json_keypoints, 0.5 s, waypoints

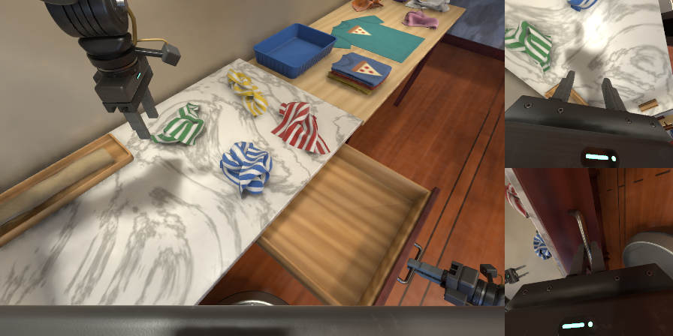R 270 -430 739, 58 64 -50, -33 -37 -87, 10. L 474 215 1063, 0 0 -100, -100 1 0, 51. Base. Head 0 54. Camera 123 0 1393, 58 0 -81, 0 -100 0
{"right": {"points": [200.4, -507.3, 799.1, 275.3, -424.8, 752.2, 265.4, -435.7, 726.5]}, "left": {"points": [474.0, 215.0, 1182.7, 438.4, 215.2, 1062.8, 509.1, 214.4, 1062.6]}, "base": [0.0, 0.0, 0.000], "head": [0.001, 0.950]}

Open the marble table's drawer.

{"right": {"points": [191.0, -518.2, 800.4, 263.6, -437.2, 748.9, 256.9, -444.6, 731.6]}, "left": {"points": [472.8, 215.1, 1182.9, 437.6, 215.3, 1062.7, 509.2, 214.5, 1063.1]}, "head": [0.004, 0.950]}
